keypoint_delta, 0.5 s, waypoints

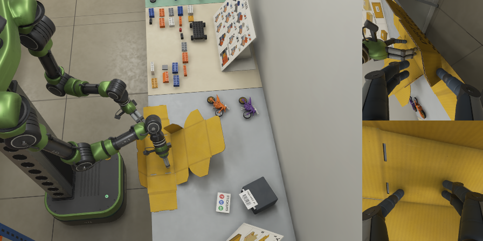R -122 1599 690, 4 100 3, -35 -1 93, 77, tips 0 -47 145, 12 48 146, -12 46 147. L -225 1545 837, 57 60 -57, -31 79 53, 54, tips 0 37 146, 12 -34 146, -12 -34 146. Base. Camera 2419, -2 87 49, 100 3 0

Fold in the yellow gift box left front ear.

R499504500502500495498501503t500500500i500499500m500500500 L563486460441513480399531460t500498500i500500500m500500500 B500500500
